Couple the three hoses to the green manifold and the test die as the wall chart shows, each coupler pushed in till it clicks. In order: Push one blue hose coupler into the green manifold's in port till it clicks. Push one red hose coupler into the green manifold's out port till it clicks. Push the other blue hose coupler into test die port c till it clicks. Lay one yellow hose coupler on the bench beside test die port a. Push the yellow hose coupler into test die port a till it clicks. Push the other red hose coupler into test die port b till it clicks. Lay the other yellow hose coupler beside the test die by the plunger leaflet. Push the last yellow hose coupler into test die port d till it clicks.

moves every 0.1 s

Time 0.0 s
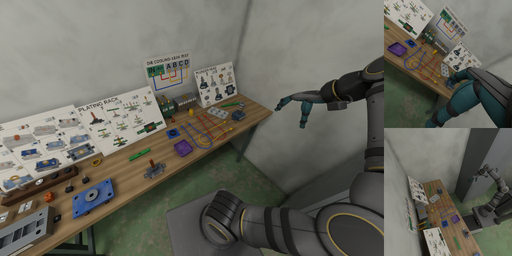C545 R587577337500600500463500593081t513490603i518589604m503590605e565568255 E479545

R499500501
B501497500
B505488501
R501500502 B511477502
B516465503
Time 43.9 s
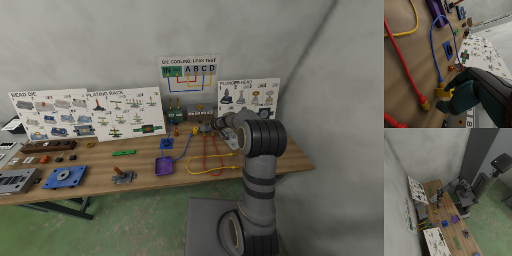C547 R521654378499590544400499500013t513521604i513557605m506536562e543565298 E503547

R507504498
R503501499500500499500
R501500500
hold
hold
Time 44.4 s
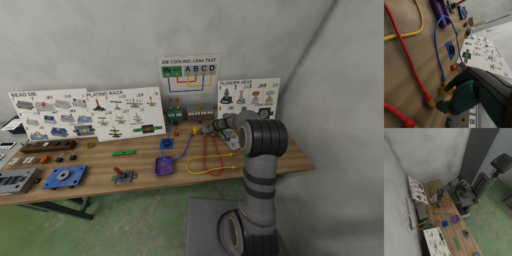C547 R522655378500590544400500500013t513521604i513557605m506536562e543565298 E503547

hold
R500504500
R500509500
R500516501
R500520501
R500521501
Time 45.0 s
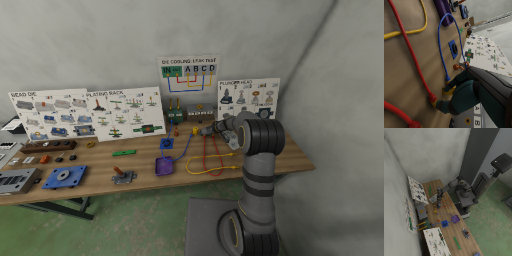C547 R522660378500590544400500500013t513521604i513557605m506536562e543567300 E503547

R500520500t500502500i500498500
R501516500t500504500i500496500
R501513500t500504500
R501508500t500504500i500496500
Rt500504500i500496500
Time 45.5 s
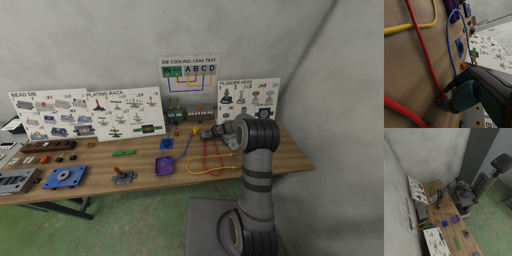C547 R522667378500590544400500500007t513525604i513553605m506536562e544570304 E503547

Ri500496500
Rt500504500i500496500
Rt500504500i501495500
Rt500504500i501495500
Rt500504500i501494500
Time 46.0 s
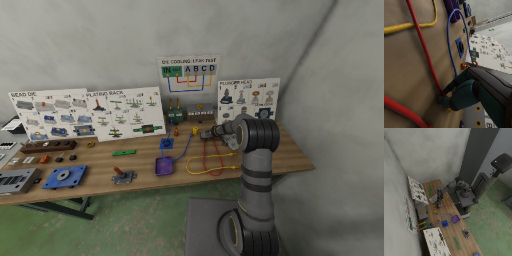C547 R522667378500590544400500500000t513530605i513549606m506536562e544570304 E503547

Rt500502499i500496498
Rt500506498i501493497m500500498
Rt501510497i502490496m500500497
Rt500507498i501492498
Rt500505499i501494499m500500497
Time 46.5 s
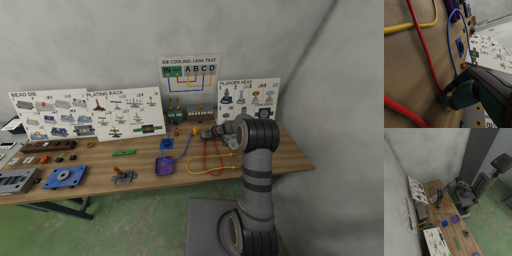C547 R522667378500590544400500500000t513530604i514547606m506536560e544570304 E503547

hold
Rm500500498
Ri501494498
hold
Rm500501499
hold
R500495500
R500488499
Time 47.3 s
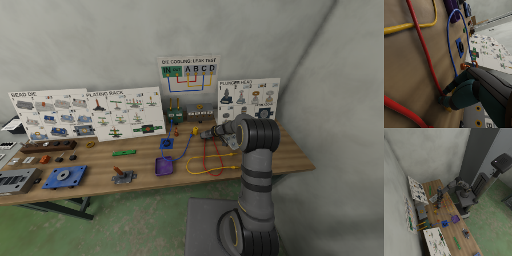C547 R522667378500590544400500500000t513530605i513547606m506537557e544570304 E503547

R500476497
R499468495
R493462493500499501500
R485461494500499503500
R475467499500498504500
